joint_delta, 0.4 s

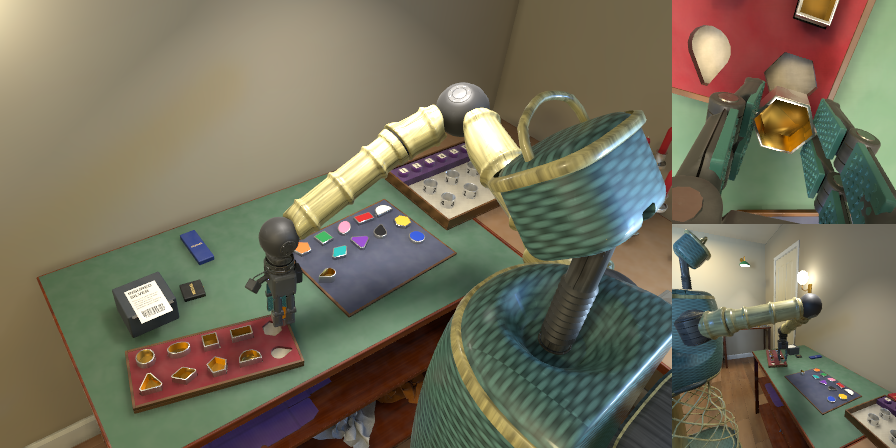R joints 105 26 60 110 96 63 10, 651 1 75, -1 1 -100, 93 -35 -1, 41. Torso joints 643. Camera -117 576 1156, 55 -53 -65, -67 -74 4

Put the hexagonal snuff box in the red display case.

R490477501479499496505494
